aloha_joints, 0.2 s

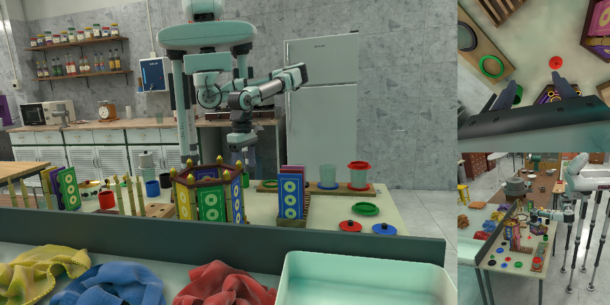R joints -86 100 95 134 87 80 82, 567 115 117, 0 1 -100, 77 -64 0, 72. Torso joints 645. Base. Camera 1581 83 416, -97 -2 -24, 0 100 -8
[-1.496, 1.743, 1.661, 2.340, 1.513, 1.391, 1.430, 0.65, 0.645, 0.000, 0.000, 0.000]

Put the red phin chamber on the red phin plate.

[-1.364, 1.735, 1.668, 2.387, 1.528, 1.386, 1.252, 0.65, 0.646, 0.000, 0.000, 0.000]
